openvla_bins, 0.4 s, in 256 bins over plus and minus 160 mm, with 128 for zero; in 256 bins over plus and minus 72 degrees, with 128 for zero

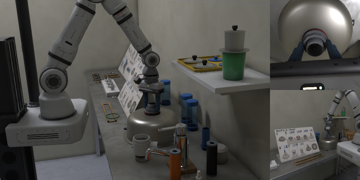R 78 78 1543, 4 96 27, -76 -15 63, 56. Base. Camera 1450, -5 -96 -28

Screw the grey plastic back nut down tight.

128 128 128 129 159 137 103 128 128 128
